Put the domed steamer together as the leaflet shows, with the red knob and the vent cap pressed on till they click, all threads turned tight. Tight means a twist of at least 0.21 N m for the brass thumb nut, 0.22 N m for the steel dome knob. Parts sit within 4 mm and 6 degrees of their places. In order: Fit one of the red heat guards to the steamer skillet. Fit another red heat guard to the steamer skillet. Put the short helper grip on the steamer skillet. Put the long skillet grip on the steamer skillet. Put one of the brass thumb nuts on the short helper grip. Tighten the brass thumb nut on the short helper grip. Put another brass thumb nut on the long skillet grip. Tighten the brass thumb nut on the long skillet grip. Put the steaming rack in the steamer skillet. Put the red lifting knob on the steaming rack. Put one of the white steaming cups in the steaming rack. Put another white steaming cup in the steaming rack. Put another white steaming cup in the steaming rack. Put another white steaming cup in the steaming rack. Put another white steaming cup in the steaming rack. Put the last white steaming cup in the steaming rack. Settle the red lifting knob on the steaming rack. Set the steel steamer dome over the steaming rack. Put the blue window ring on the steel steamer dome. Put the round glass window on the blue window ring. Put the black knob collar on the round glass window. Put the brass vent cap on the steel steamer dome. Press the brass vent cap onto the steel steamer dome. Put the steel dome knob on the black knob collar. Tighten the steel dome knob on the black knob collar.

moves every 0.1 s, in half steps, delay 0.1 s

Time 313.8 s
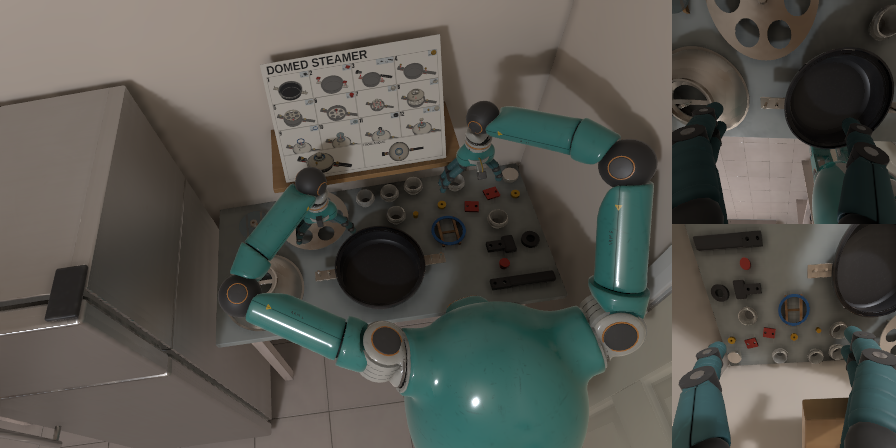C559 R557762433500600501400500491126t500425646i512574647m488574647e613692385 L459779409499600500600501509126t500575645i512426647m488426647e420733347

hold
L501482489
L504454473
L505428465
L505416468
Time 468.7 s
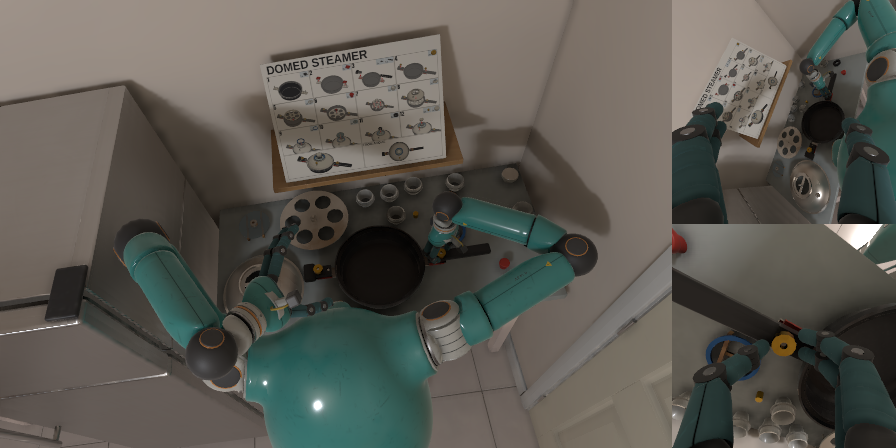C559 R538811408500600500442500419031t500475646i512524647m488524647e600746367 L464689339547545576537568437126t500575645i512426647m488426647e390679351

R500498500500398503500
R500498500501400502500e499492498
R500500500500432500500
R500500500500472500500
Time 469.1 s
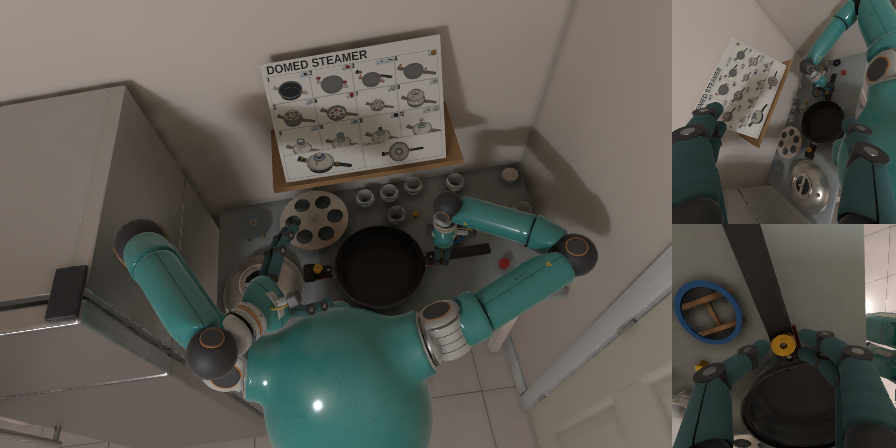C559 R538810408500600500495500400031t500475646i512524647m488524647e600745367 L464689339547544576537569437126t500575645i512426647m488426647e390679351

R500502500
hold
Rt500503500i500497500m500498500
R501500502t500505500i500495500m500495500
R500500503t500505500i500495500
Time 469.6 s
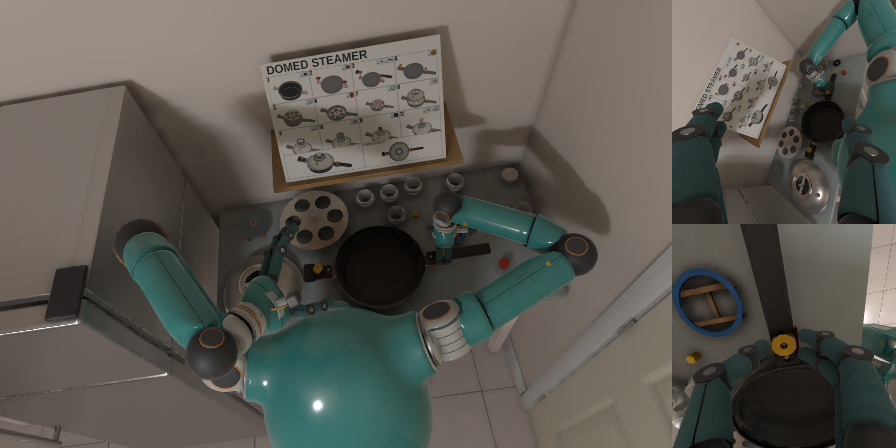C559 R538811408500600500498500400029t500476646i512523647m488523647e600746367 L464689339547545576537568437126t500575645i512426647m488426647e390679351

R500500503t500505500i500495500m500495500
Rt500501500i500495500m500495500
R500500500500508500500t500499500i500498500m500495500
R500502500500518500500t500511496i500491497m500492497
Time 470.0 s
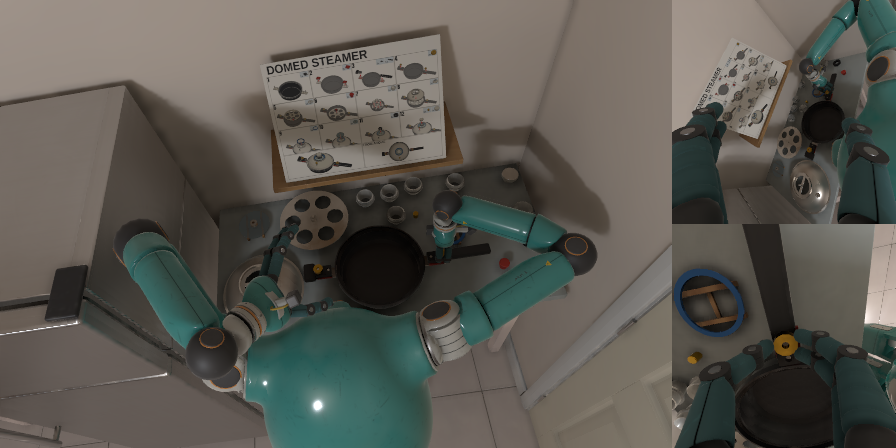C559 R538811409500600500497500400022t500480646i512518647m488518647e600746367 L464689339547545576537568437126t500575645i512426647m488426647e390679351

R501504502500524500500t500526488i500482492m500483492
R501506502500526500500t500536479i500473487m500474487
R500508500500528500500t500535479i500473487m500472486
R500506500500526500500
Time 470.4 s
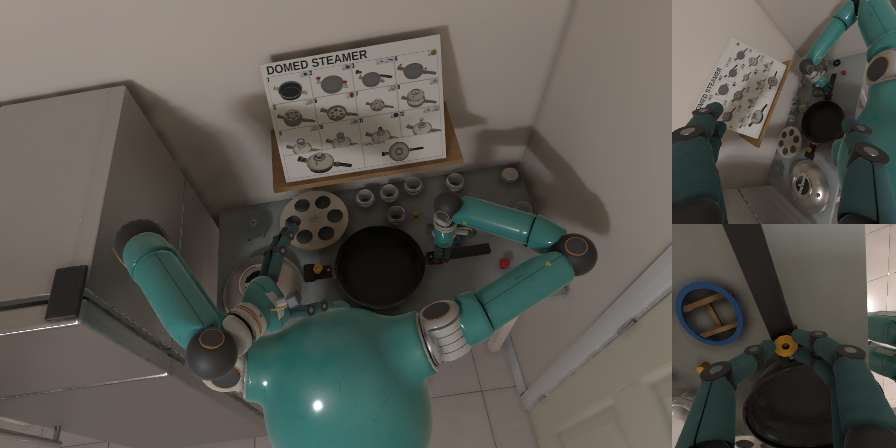C559 R538811409500600500476500403016t500484644i512516646m488517646e600746367 L464689339547545576537568437126t500575645i512426647m488426647e390679351

R499506498500516500500t500532481
hold
R499506498500502500500
hold
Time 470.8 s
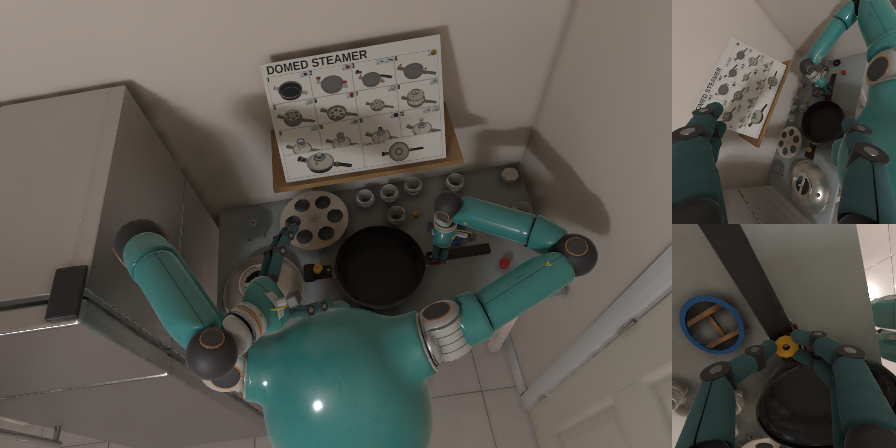C559 R538811409500600500469500405015t500484644i512515646m488517646e600746367 L464689339547545576537568437126t500575645i512426647m488426647e390679351

hold
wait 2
R499504498500512500500
R500506500500526500500
R500506500500534500500
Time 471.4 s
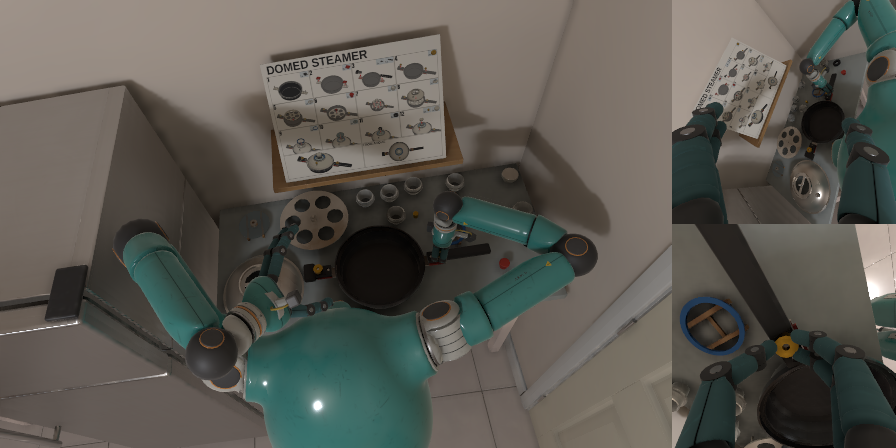C559 R539811409500600500463500407015t500484644i512515645m488517646e600746367 L464689339547545576537568437126t500575645i512426647m488426647e390679351

R497504500500536500500
R497504500500536500500
R497506500500536500500
R497506500500538500500i500477489m500471486
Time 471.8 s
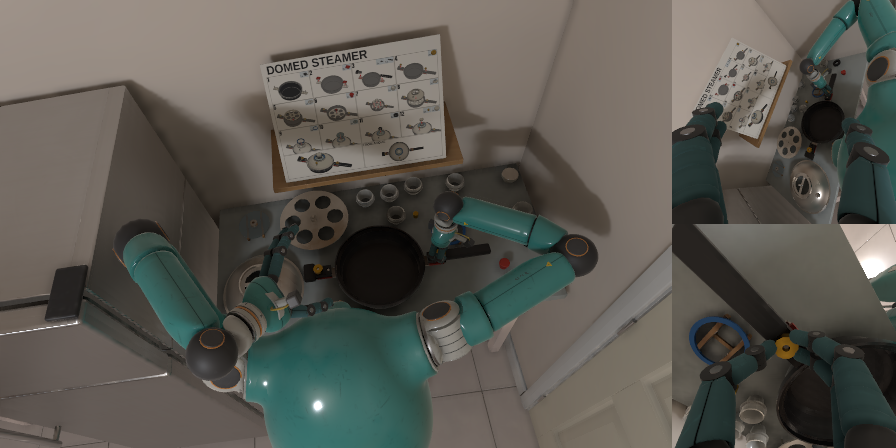C559 R539812408500600500441500419015t500484644i512514645m488517646e601746367 L465689339547545576537568437126t500575645i512426647m488426647e390679351

R497504503502538499500
R497506503502538499500
R497506503500538500500
R497504503500540500500
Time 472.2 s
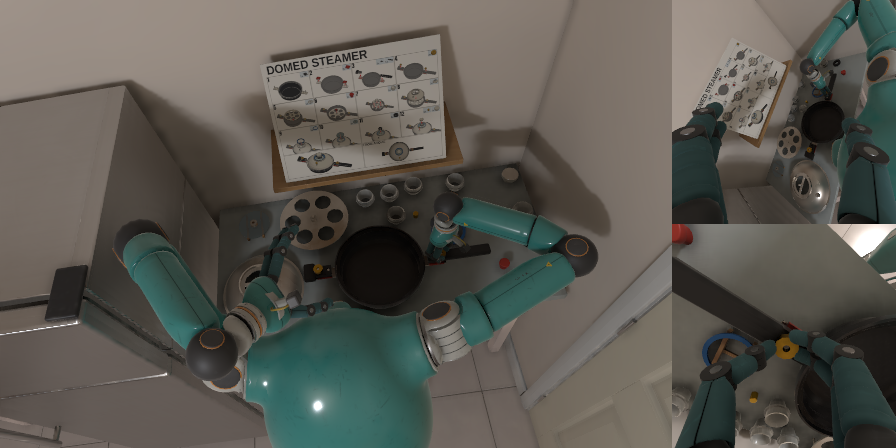C559 R539812408500600500420500440015t500484644i512513645m488517646e601746367 L464689339547544576537568437126t500575645i512426647m488426647e390679351

R497504503500538500500
R495504504501528502500
Ri500484493m500468485
hold
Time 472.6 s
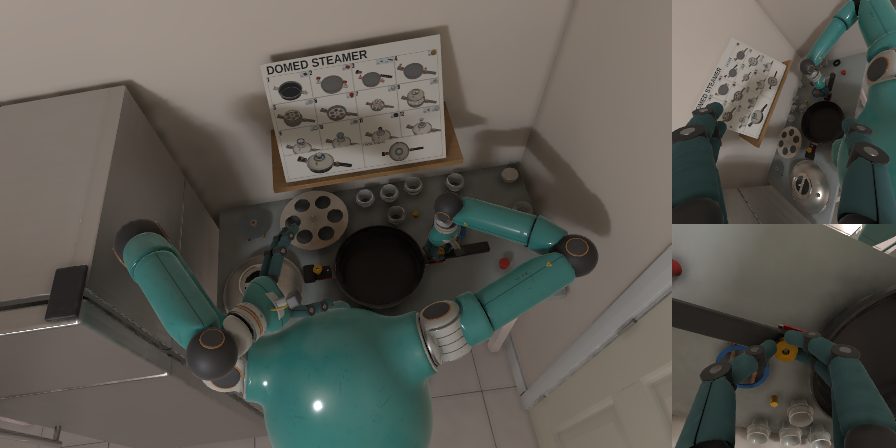C559 R539812408500600500410500456012t500484644i512508643m488518646e601746367 L464689339547545576537568437126t500575645i512426647m488426647e390679351

Ri500487494
hold
R500500500
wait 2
Ri500488494m500467484
Rt500530483m500469485
R500502500500498500500t500515493i500494497m500484494
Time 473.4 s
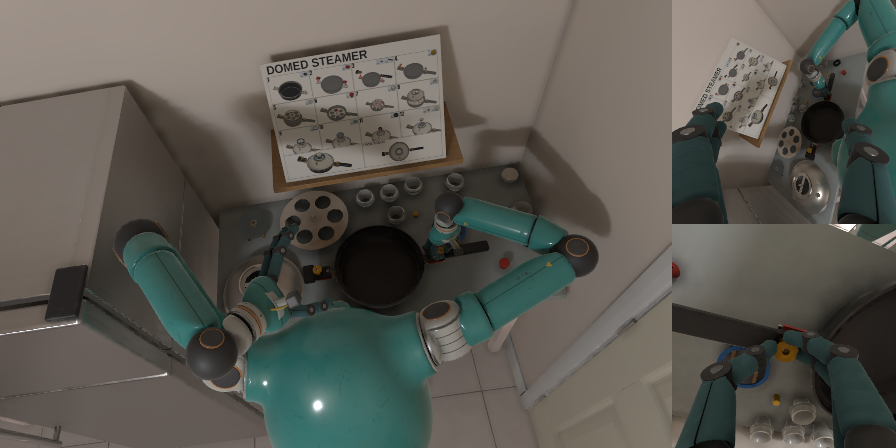C559 R539812409499600500410499456012t500484644i512508644m488519646e601746367 L464689339547545576537568437126t500575645i512426647m488426647e390679351

R500504500500494500500t500499500i500501500m500500501
R500504500499492498500t500498500i500502500m500501500
R502504499499492498500t500497500i500502500m500502500
R501504502500464500500t500497500i500503500m500503500
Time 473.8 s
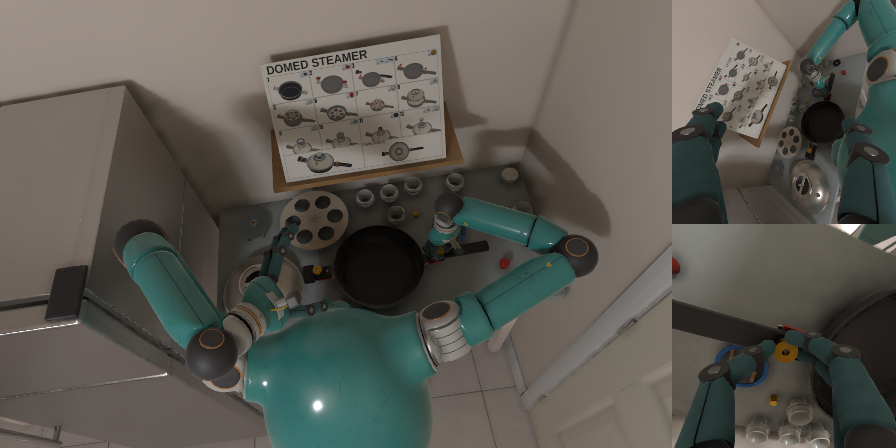C559 R539812409499600500414500449017t500482644i512510644m488522647e601746367 L464689339547545576537568437126t500575645i512426647m488426647e390679351

R501502504500422500500t500497500i500504500m500503499
R499500506500398500500t500496500
R497498505500390503500
R495498504500388503500m500499500
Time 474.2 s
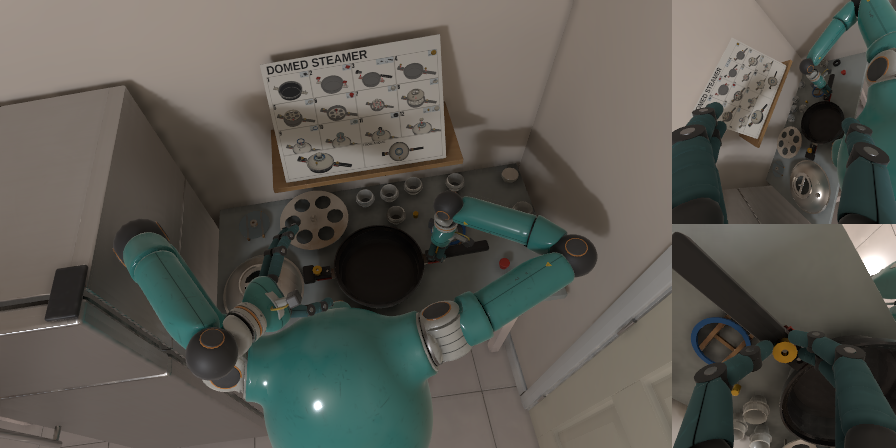C559 R538812410499600500473500404024t500478644i512514644m488524646e600747367 L464689339547545576537568437126t500575645i512426647m488426647e390679351

R497496503500386500500t500501500
R496496501500388500500
R496496501501388502500t500503500e497494503
R497498500500388503500i500499500
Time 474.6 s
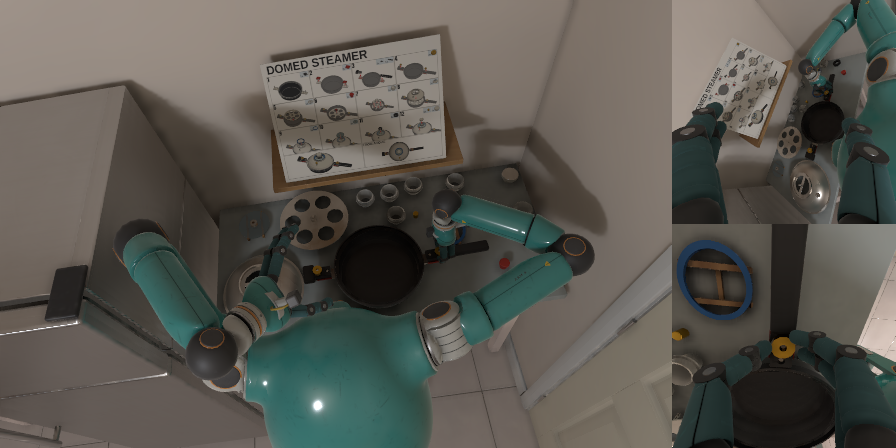C559 R538810410500600500554500416023t500478644i512515644m488523646e600748369 L464689339547544576537569437126t500575645i512426647m488426647e390679351

R499500498500388503500t500503500
R497504497498388501500
R499500498501388502500
R500500497501388502500
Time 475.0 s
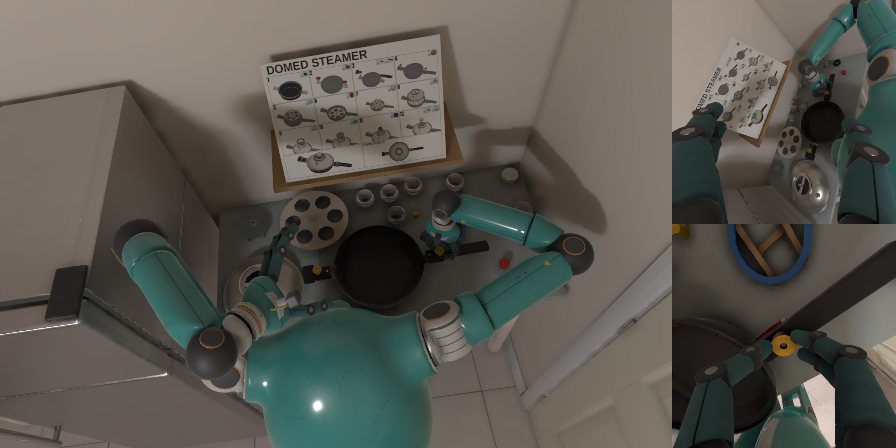C559 R537811410500600500599500485023t500479644i512516645m488523646e600748369 L464689339547545576537568437126t500575645i512426647m488426647e390679351

R500500497501390502500t500503499i500496499
R499502498498388501500
R502502499498388501500t500503499i500496498
R502502499500388503500i500495498e500492497
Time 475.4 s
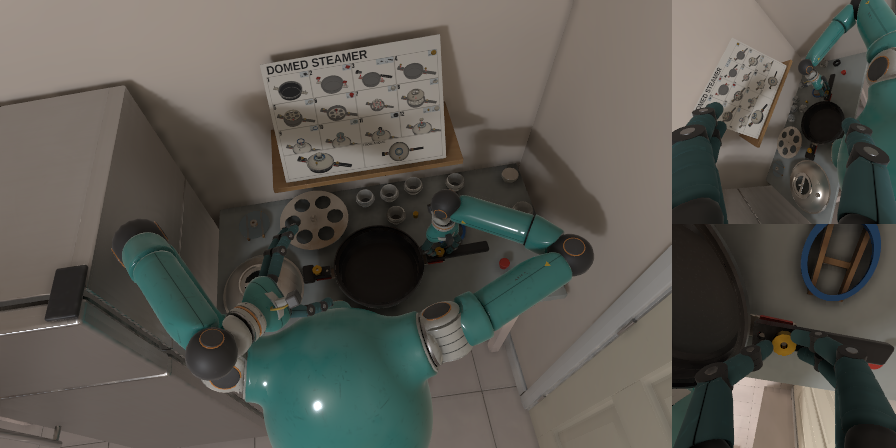C559 R537811409500600500583500555023t500479644i512516645m488523646e600749369 L464689339547545576537568437126t500575645i512426647m488426647e390679351

R502500499501390502500
R502500499501388502500i500494498
R502500499500386503500
R503502500498388501500
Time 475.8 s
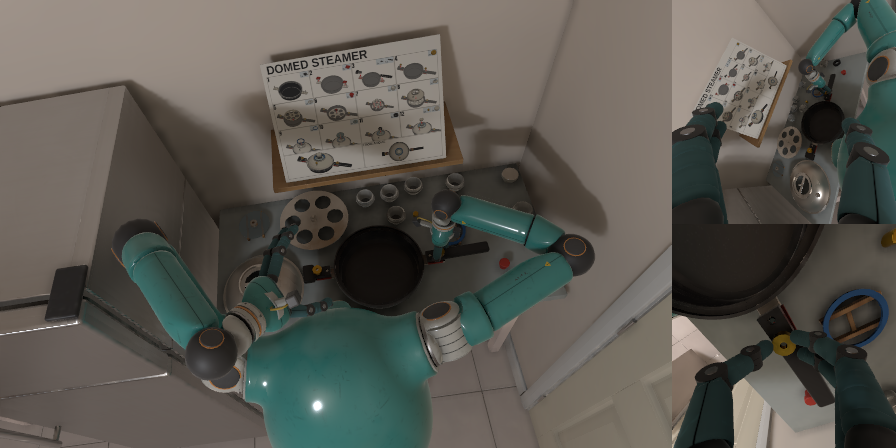C559 R537810409499600500504500600021t500480644i512514644m488523646e600748368 L464689339547545576537568437126t500575645i512426647m488426647e390679351

R503504500500388500500i500494499
R503502500501388502500i500495499
R503502500501388502500
R503504500500418500500
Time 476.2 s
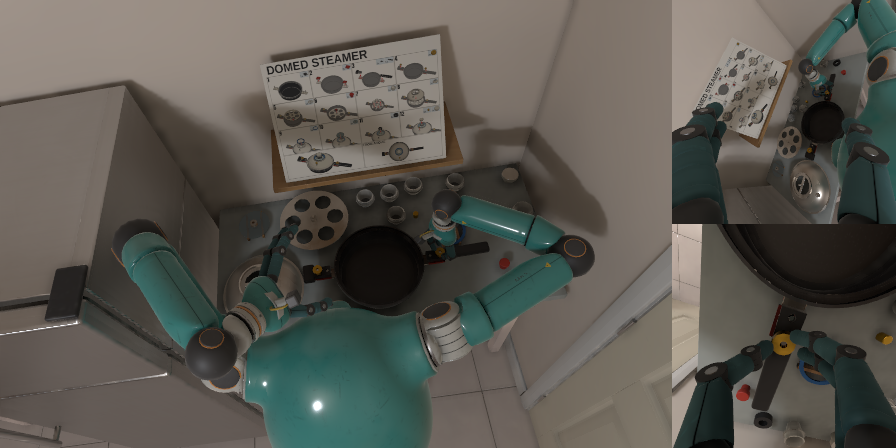C559 R538810409500600500430500571021t500480644i512514644m488523646e600749368 L464689339547545576537568437126t500575645i512426647m488426647e390679351

R503504500500462500500i500494498
R503502500i500494498
hold
Rt500499501i500499501m500501501
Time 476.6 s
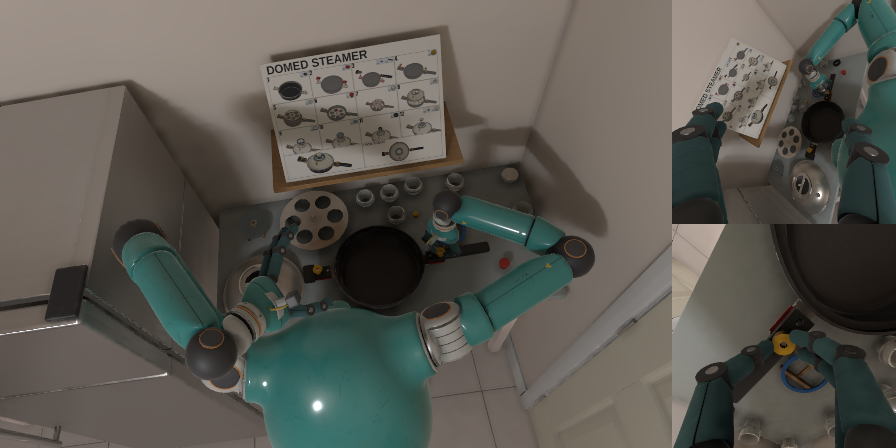C559 R538810409500600500423500564022t500480644i512514645m488523646e600749368 L464689339547545576537568437126t500575645i512426647m488426647e390679351

Rt500497502i500504502m500497501
R503502497i500505502
R502502496499500498500t500497501m500495500
R502502499m500494500
R500502500500522500500t500501500m500499500
R500500500500552500500t500508498i500496499m500495498
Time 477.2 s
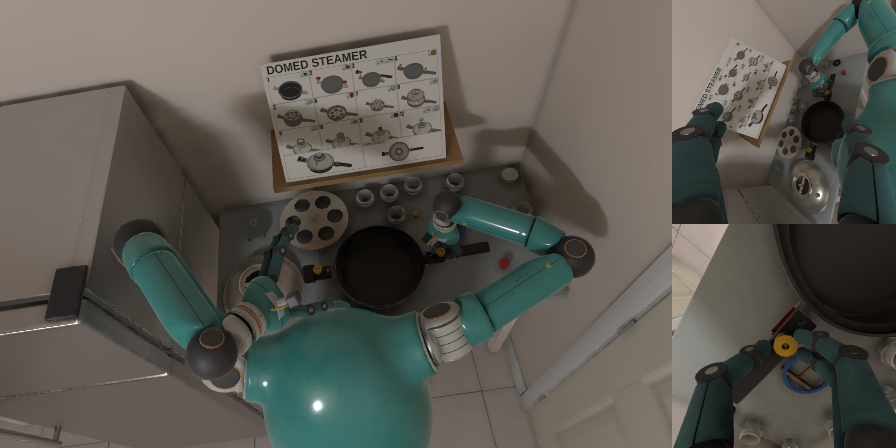C559 R538811409500600500425500566025t500476646i512519646m488519647e600749368 L464689339547545576537568437126t500575645i512426647m488426647e390679351

R500500500500570500500t500514495i500491497m500492496
R500500500502578499500t500516494i500488496m500488495e498494501
R500500500500578497500t500511496i500491497m500491497
R498500501499578498500t500512496i500491497m500490497
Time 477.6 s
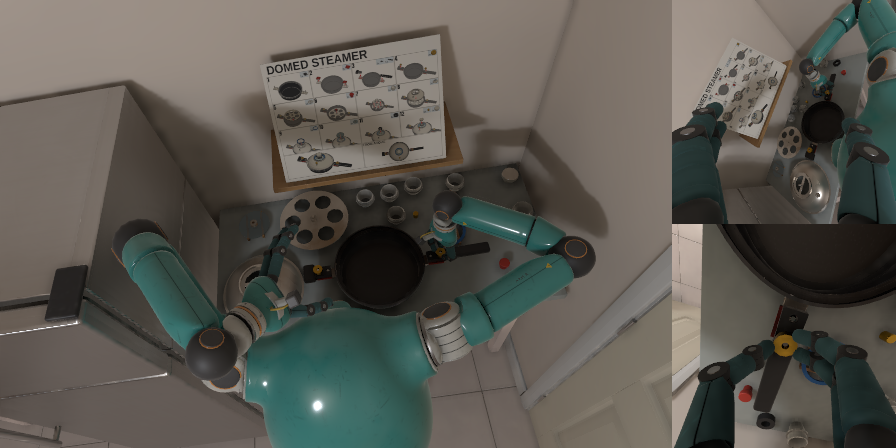C559 R538811409500600500468500595018t500482644i512516646m488518646e600749368 L464689339547545576537568437126t500575645i512426647m488426647e390679351

R501500502500578500500t500512495m500488496
R500502500500578500500t500513495i500492497m500487495
R500502500500578497500i500493498m500488496
R501504502500580497500t500511497
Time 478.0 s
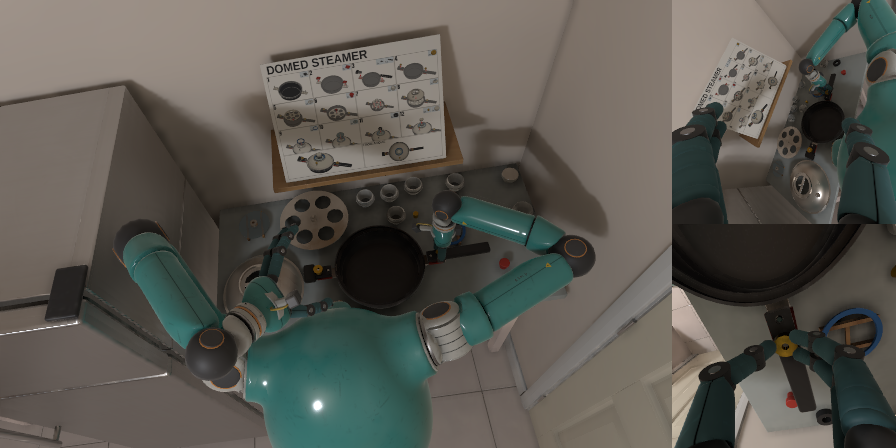C559 R537810409500600500532500595010t500487642i512512644m488516646e600749368 L464689339547544576537568437126t500575645i512426647m488426647e390679351

R502506499499578498500t500504499i500497499m500492498
R503508497499578498500e502496499
R503510497499578498500t500499501i500502501m500496499e502496499
R502510496500580500500e500498497
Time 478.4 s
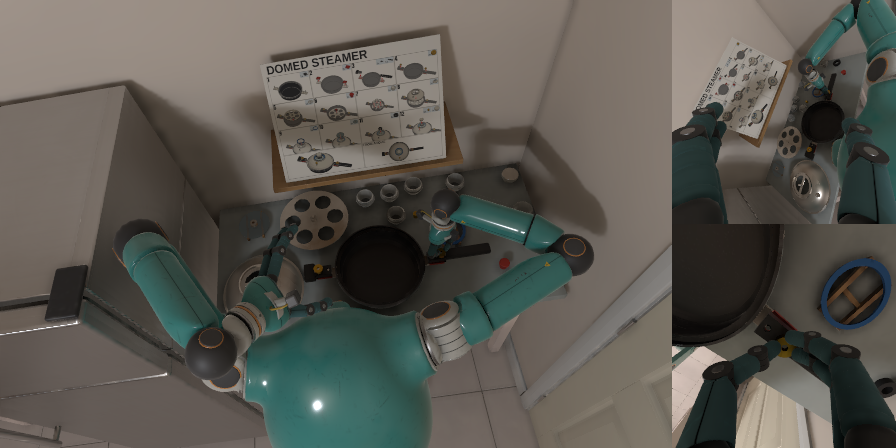C559 R538810409500600500579500561008t500488642i512510644m488516645e600748369 L464689339547545576537568437126t500575645i512426647m488426647e390679351

R500510497500580500500t500501500i500499500m500494499e500498497
R500510500499578498500
R499510498499578498500t500499502i500501501m500496500
R499510496499578498500t500498502i500502501
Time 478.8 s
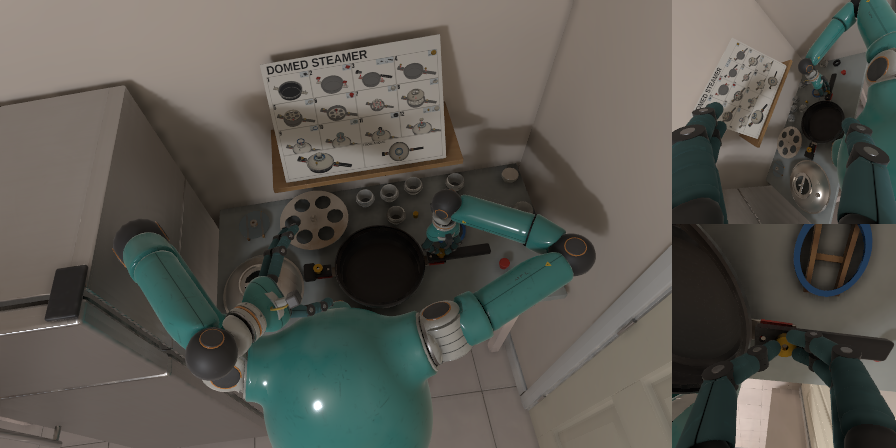C559 R538810410500600500599500514008t500488642i512510644m488516646e600747368 L464689339547545576537568437126t500575645i512426647m488426647e390679351

R497510497498578501500
R497512500500578500500t500500501i500499500m500494499
R499512498499578498500t500499501
R499512498499576498500t500498501i500499500m500495499
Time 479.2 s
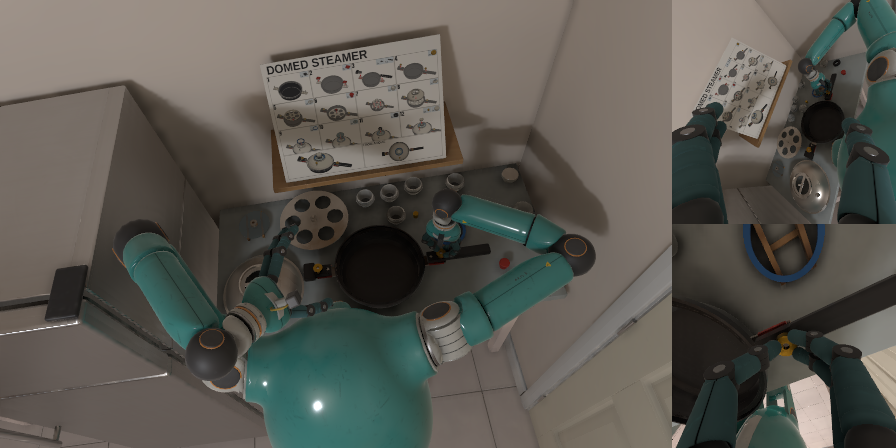C559 R538810410501600500587500450008t500489643i512511645m488517646e600748368 L464689339547545576537568437126t500575645i512426647m488426647e390679351

R496512498498578501500
R495512497498578501500
R493512495500578500500
R492510496500578500500
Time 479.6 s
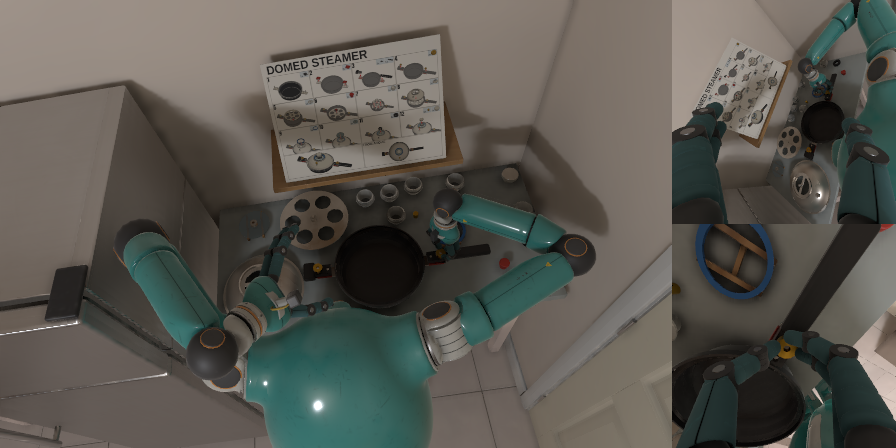C559 R539810410501600500545500411009t500487643i512506643m488521647e600748368 L465689339547545576537568437126t500575645i512426647m488426647e390679351

R492508496500578500500i500507502m500491498
R492508499500578500500i500508503m500489497e500498503
R494506499501578502500t500502499m500488497
R494506499501578502500t500504499m500487497
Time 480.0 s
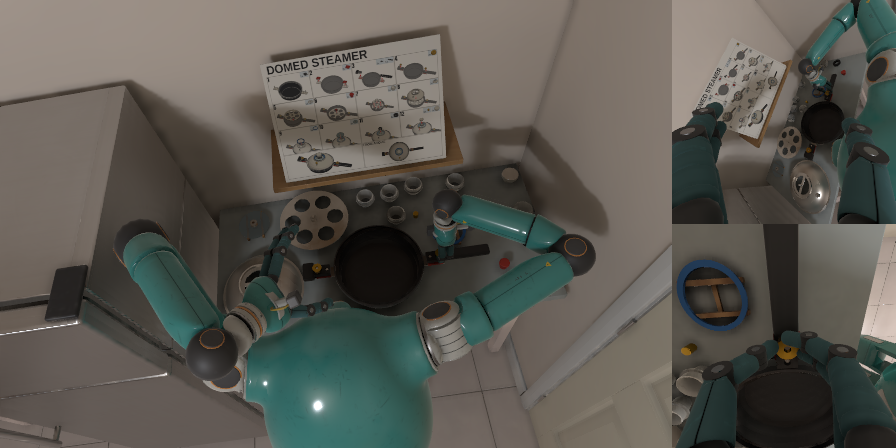C559 R539810409501600500495500400012t500485644i512505642m488523648e600747368 L464689339547545576537568437126t500575645i512426647m488426647e391680351

R493506501500578500500t500505498m500485496
R496506501500578500500t500505498m500484495
R496506501500578500500t500506498i500508504m500484495
R498506501500578500500t500507498i500504502
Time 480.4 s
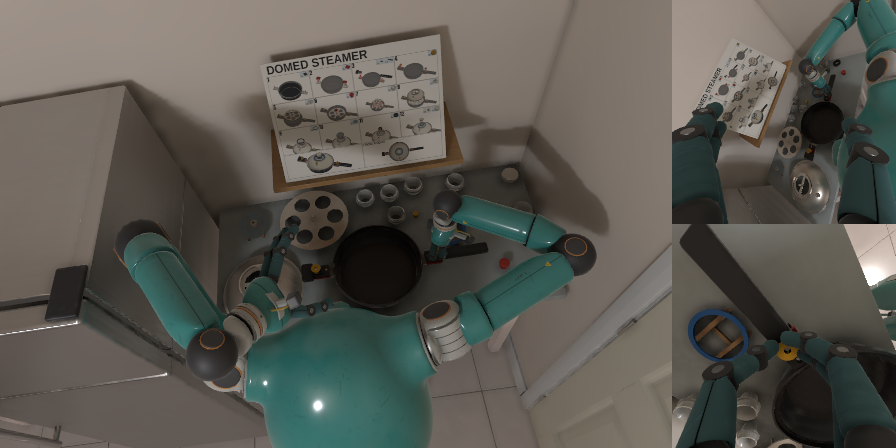C559 R538811409500600500441500419012t500486644i512507643m488522648e600747368 L464689339547544576537569437126t500575645i512426647m488426647e391679351

R497506503500578500500t500508497i500501501m500483495
R498504504502578499500t500508497i500496499
R498502504502578499500t500508497m500483495
R501502504502578499500t500508497i500495498m500482494
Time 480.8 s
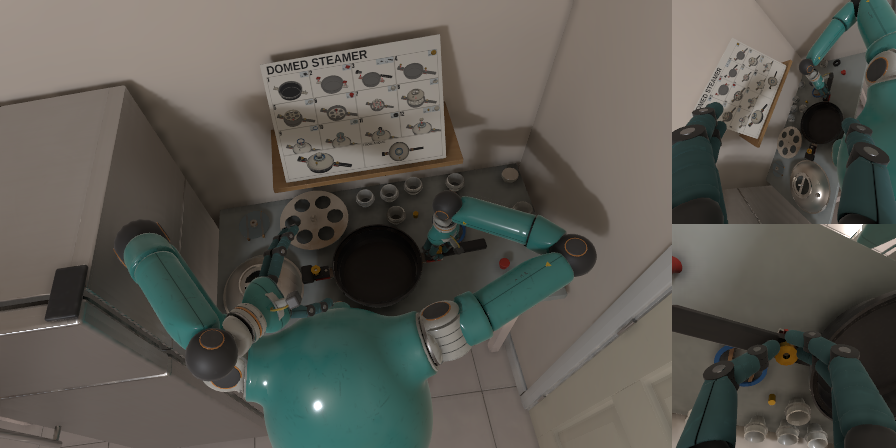C559 R538811408500600500406500465007t500490642i512508644m488520647e600747368 L464689339547544576537568437126t500575645i512426647m488426647e391679351

R504504505499580498500t500506498i500496499
R505504503499578498500t500506498i500495498m500483494e499492498
R508502504500558497500
R508502504502528499500m500483495
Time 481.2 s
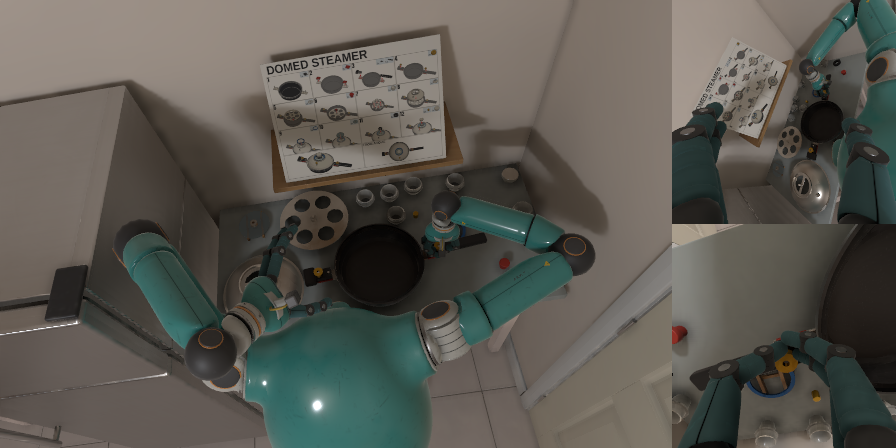C559 R537811409499600500402499520000t500496640i512505643m488516647e600746368 L464689339547544576537569437126t500575645i512426647m488426647e390678350

Rt500504498i500495498
Rt500504499m500492498
Ri500494499
R500500500500500500500t500505498i500494498
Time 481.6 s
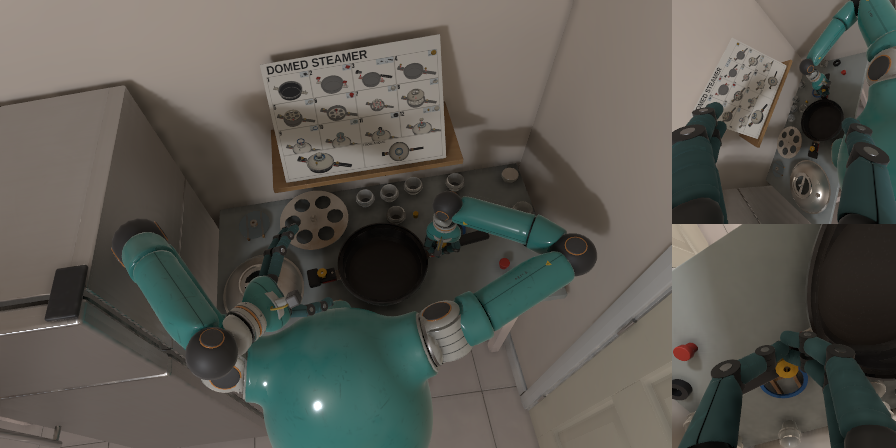C559 R538811409499600500404499528000t500497641i512504644m488505644e600746367 L464689339547544576537568437126t500575645i512426647m488426647e390679350

Rt500506498m500493497
Ri500493497m500493497
Rm500493497
Rt500507497m500492497
R500498500t500505498i500495498m500494498
R500490500t500495500i500504500m500503500
R501484502500484500500t500482503i500517502m500516502
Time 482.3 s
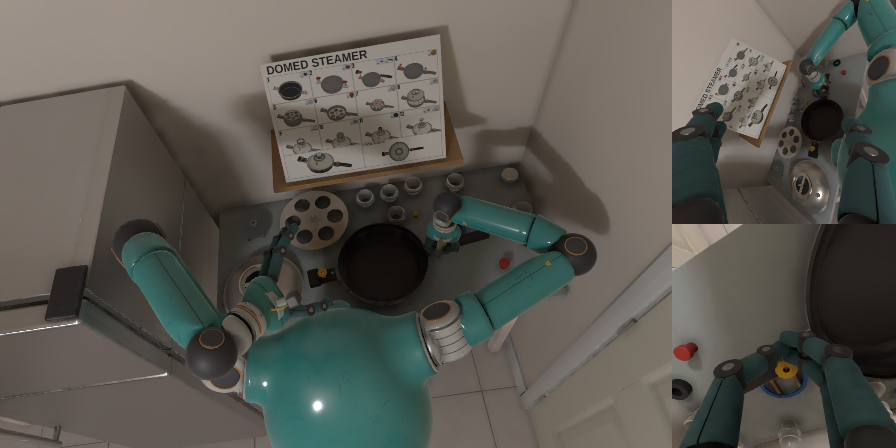C559 R538810409499600500404499527000t500496642i512504644m488504645e600746367 L464689339547545576537568437126t500575645i512426647m488426647e390679350

R502484506500446500500t500476503i500522502m500522502
R502488512498414501500t500480503
R503494513500402503500
R503498513501400502500t500496501
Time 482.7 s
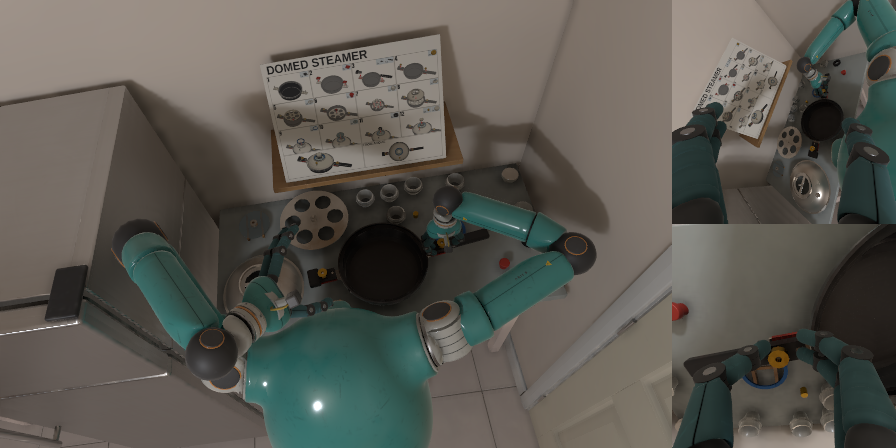C559 R538808411499600499404499473034t500474645i512525646m488525647e600746368 L464689339547545576537568437126t500575645i512426647m488426647e390679350

R502500512500400500500
R502502512498400501500
R502502512500400503500
R502500512501400502500e498500504
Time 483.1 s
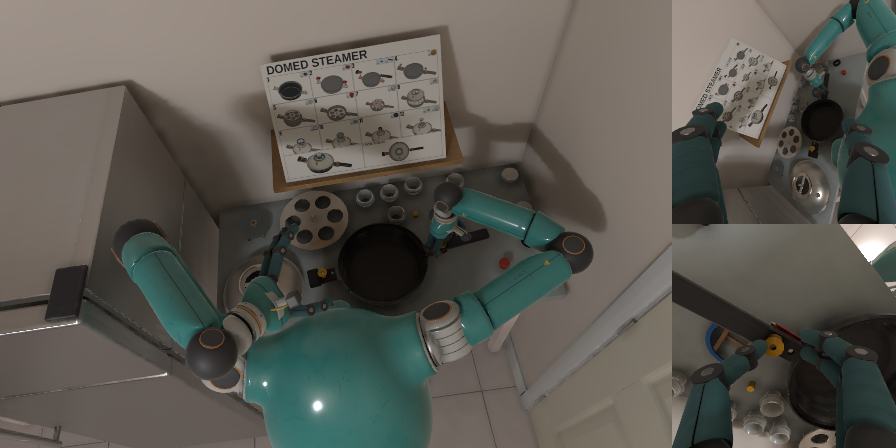C559 R539808413500600499448499414036t500473646i512526646m488526647e599748370 L464689339547545576537568437126t500575645i512426647m488426647e390679350

R503500513501398502500e497498505
R503500513501398502500
R502502512498400501500
R503500510498416501500
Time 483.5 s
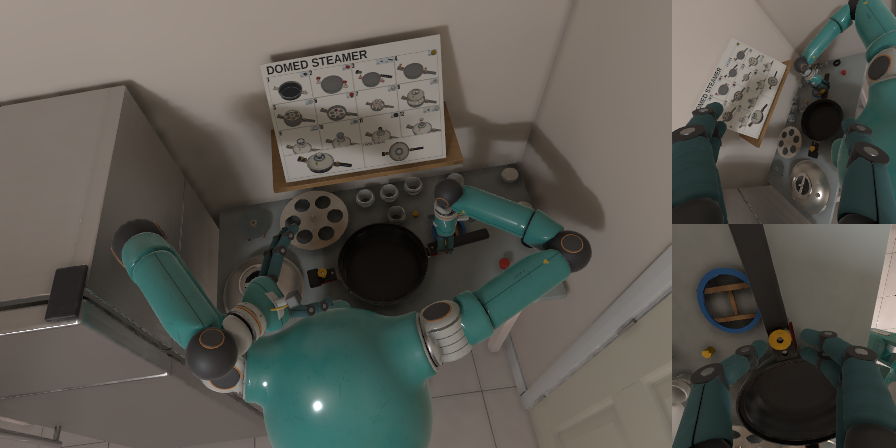C559 R539808416500600499529499404036t500473646i512526646m488526647e599748371 L464689339547545576537568437126t500575645i512426647m488426647e390679350

R502500506498456501500
R500500500500486500500
hold
R500500500
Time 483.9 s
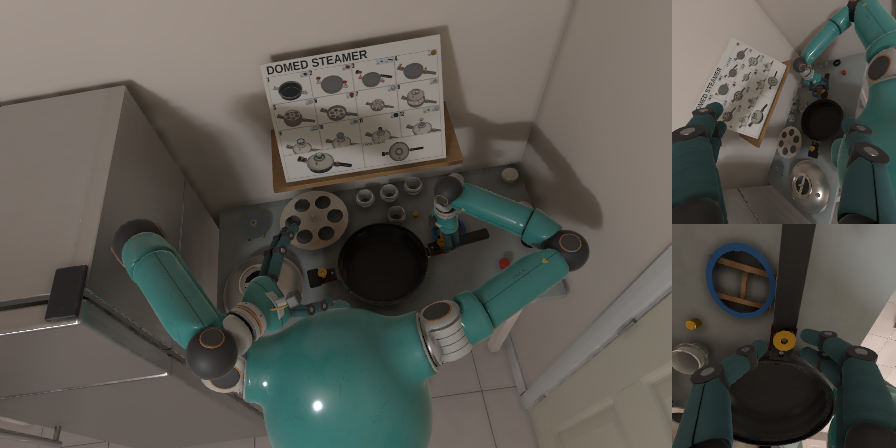C559 R540808417500600499541499409036t500473646i512526646m488526647e598749371 L464689339547545576537568437126t500575645i512426647m488426647e390679350

R501502502
R500510503
R498516501
R500518500
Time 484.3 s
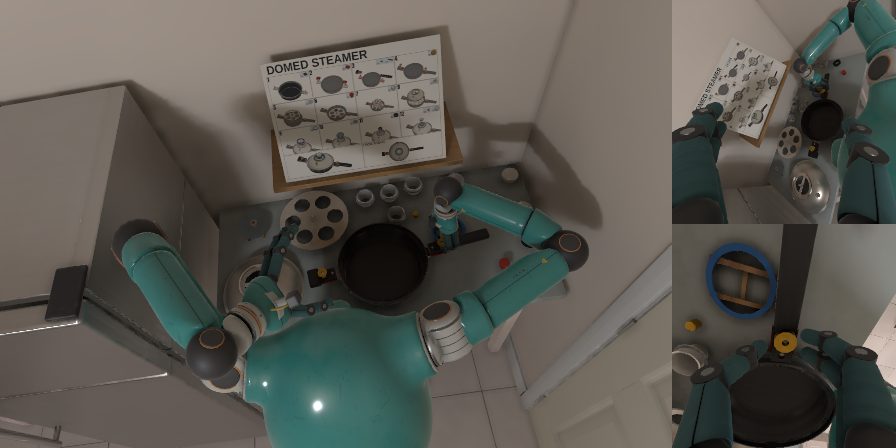C559 R540810417500600499541499409036t500473646i512526646m488526647e598750372 L464689339547545576537568437126t500575645i512426647m488426647e390679350

R500514500
hold
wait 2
Rt500505500i500496500m500495500
hold
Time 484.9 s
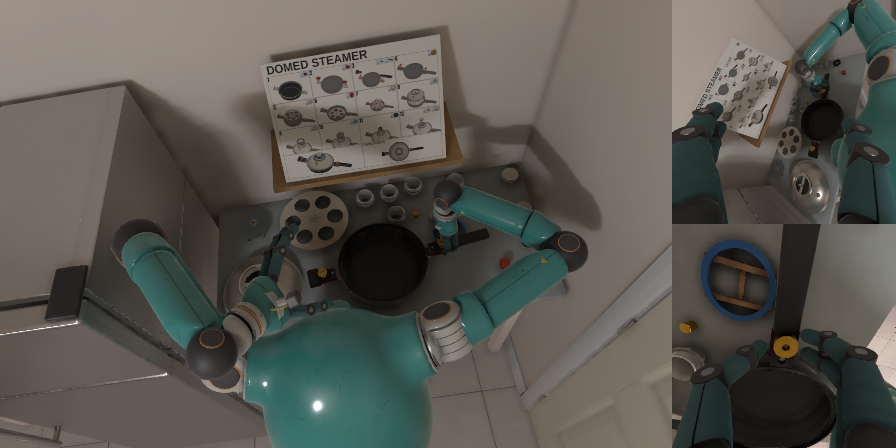C559 R540811417500600499541499409035t500473646i512526646m488526647e598751372 L464689339547545576537568437126t500575645i512426647m488426647e390679350

Rt500505500i500496500m500495500
Rt500505500i500496500m500495500
Rt500505500i500496500m500495500
Rt500505500i500496500m500495500
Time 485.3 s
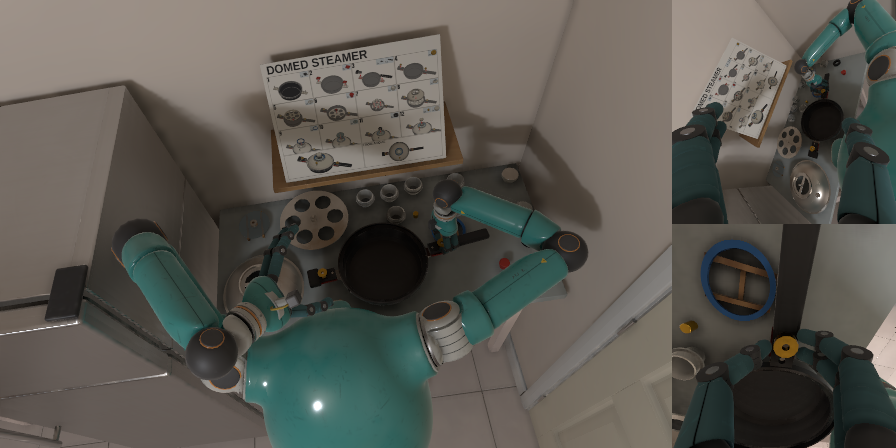C559 R540811417500600499541499409025t500479646i512521646m488520647e598751372 L464689339547545576537568437126t500575645i512426647m488426647e390679350

Rt500505500i500496500m500499500
Rt500500499i500496501
Rt500500499i500496500m500500499
Rt500510496i500494498m500491497
Rt500522491i500487494m500483494
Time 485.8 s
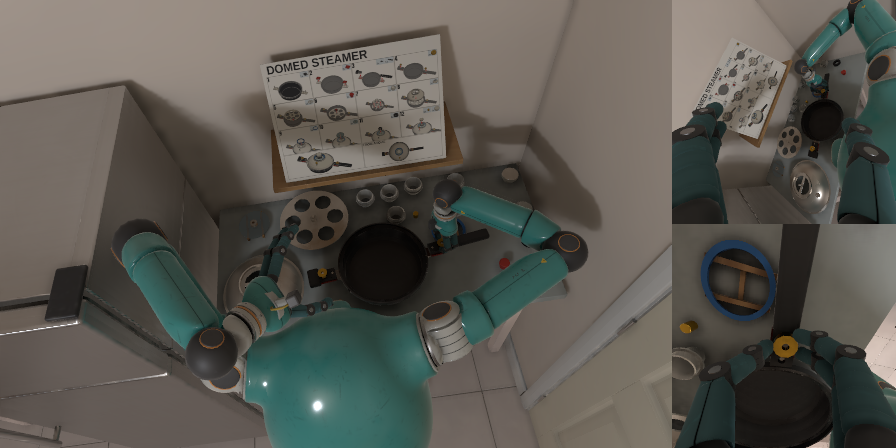C559 R540811417500600499541499409017t500483645i512516646m488518646e598751372 L464689339547545576537568437126t500575645i512426647m488426647e390679350

Rt500531484i500480490m500476490
R500500497i500480491
R501500492500504500500t500528485
R503500485499508498500
R505500478499510498500
R504500473500512500500
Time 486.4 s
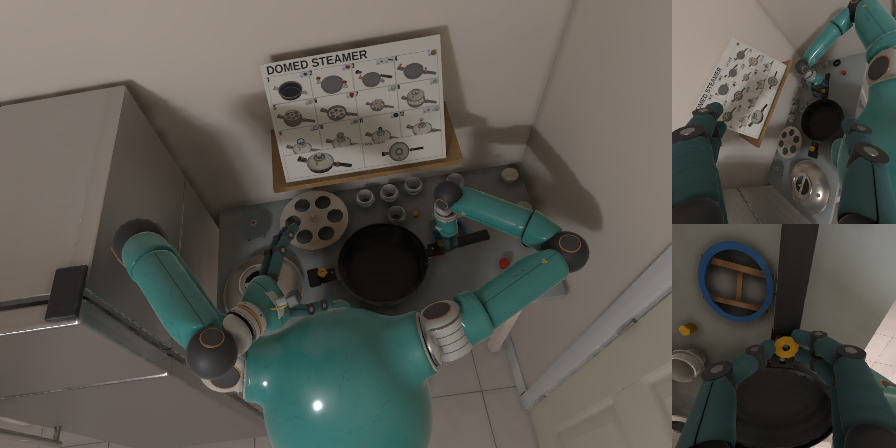C559 R540812415501600499536498407017t500483645i512516646m488518646e599750370 L464689339547545576537568437126t500575645i512426647m488426647e390679350

R503500472500512500500
R503500475500510500500
hold
hold
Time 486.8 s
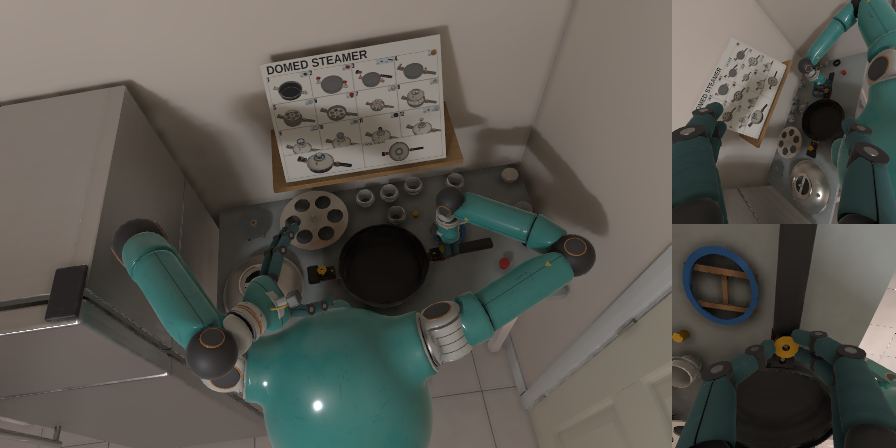C559 R541812411500600499529499404016t500483645i512516646m488518646e601747367 L464689339547545576537568437126t500575645i512426647m488426647e390679350

hold
hold
hold
R500500500499514498500t500529484i500479490m500475489
R500500500499530498500t500531483i500477490m500474489
